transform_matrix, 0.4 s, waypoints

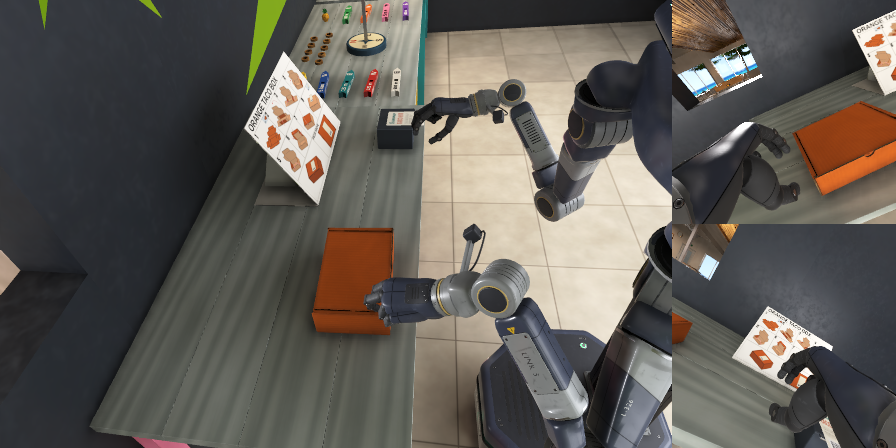R 430 -411 139, 60 11 -79, 80 -6 59, 37, tips 15 22 124, 23 74 125, 6 74 125, -10 40 66, -22 40 59. L 493 159 158, 25 -29 -93, -97 -1 -26, 44, tips 15 -18 124, 24 -76 126, 6 -76 125, -10 -40 66, -21 -39 59. Base. Camera 453 648 874, 17 -69 -70, -98 -12 -12
right matrix: -0.020 0.802 0.597 0.430 0.992 -0.059 0.112 -0.411 0.126 0.594 -0.794 0.139; gripper: 0.037; thumb: 0.015 0.022 0.124; index: 0.023 0.074 0.125; middle: 0.006 0.074 0.125; ring: -0.010 0.040 0.066; little: -0.022 0.040 0.059
left matrix: -0.061 -0.967 0.249 0.493 -0.958 -0.013 -0.286 0.159 0.279 -0.256 -0.925 0.158; gripper: 0.044; thumb: 0.015 -0.018 0.124; index: 0.024 -0.076 0.126; middle: 0.006 -0.076 0.125; ring: -0.010 -0.040 0.066; little: -0.021 -0.039 0.059
base: 0.000 0.000 0.000

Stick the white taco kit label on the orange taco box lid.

right matrix: 0.025 0.636 0.771 0.405 0.999 -0.052 0.010 -0.517 0.047 0.770 -0.636 0.141; gripper: 0.028; thumb: 0.015 0.025 0.124; index: 0.023 0.071 0.125; middle: 0.006 0.070 0.125; ring: -0.010 0.041 0.065; little: -0.021 0.040 0.059
left matrix: -0.062 -0.967 0.248 0.480 -0.959 -0.012 -0.285 0.212 0.278 -0.255 -0.926 0.180; thumb: 0.015 -0.017 0.124; index: 0.023 -0.076 0.126; ring: -0.010 -0.041 0.065
